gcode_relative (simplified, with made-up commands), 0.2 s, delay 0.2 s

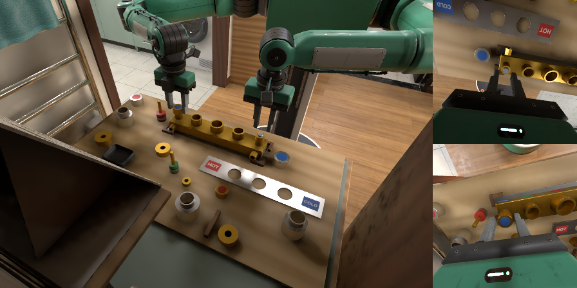R 485 -365 88, 1 0 -100, 19 98 0, 43. L 534 -96 120, 0 0 -100, -16 -99 0, 26. Camera 1076 -76 560, -69 -19 -70, -27 96 1

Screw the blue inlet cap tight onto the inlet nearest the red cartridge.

T1 G91 G1 X0.0 Y0.0 Z0.0 A0.1 B0.0 C-6.8 S19.7
